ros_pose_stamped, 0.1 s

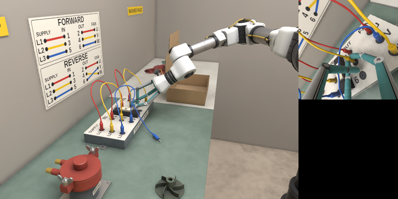R 674 -267 74, 78 18 -59, -57 -18 -80, 20, tips 0 28 181, 20 0 200, 0 -2 195. Base. Camera 313 638 514, 27 -88 -40, -96 -29 0
pose: {position: {x: 0.6736, y: -0.2667, z: 0.0741}, orientation: {x: -0.712, y: 0.539, z: -0.288, w: 0.347}}
gripper: {position: 0.0201}
thumb: {thumb_x: 0.0000, thumb_y: 0.0276, thumb_z: 0.1807}
index: {index_x: 0.0203, index_y: -0.0004, index_z: 0.1996}
middle: {middle_x: 0.0002, middle_y: -0.0015, middle_z: 0.1951}
base: {forward: 0.0000, left: 0.0000, turn_left: 0.000}

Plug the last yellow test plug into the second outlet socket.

pose: {position: {x: 0.6745, y: -0.2695, z: 0.0670}, orientation: {x: -0.734, y: 0.507, z: -0.272, w: 0.360}}
gripper: {position: 0.0177}
thumb: {thumb_x: 0.0000, thumb_y: 0.0277, thumb_z: 0.1805}
index: {index_x: 0.0005, index_y: 0.0002, index_z: 0.1949}
middle: {middle_x: 0.0179, middle_y: 0.0016, middle_z: 0.1888}
base: {forward: -0.0001, left: -0.0001, turn_left: 0.000}
